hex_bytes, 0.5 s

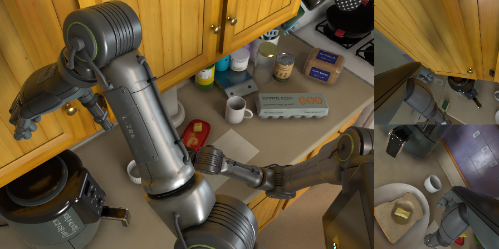R -9 1146 653, 16 96 21, -89 4 46, 54, tips 18 5 148, 18 102 149, 8 51 88, -12 48 79, -26 47 71. L -211 511 397, 2 100 1, 99 -2 -10, 114, tips 18 13 147, 25 -124 148, 5 -125 149, -15 -125 145, -33 -123 122. Camera 2151, 0 80 61, 100 0 0

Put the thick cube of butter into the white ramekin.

3749B191686195DC50C1B7FF8D280080076E800800800800800800800800800800800800800800800800000800800800800800800800800800800800800800800800
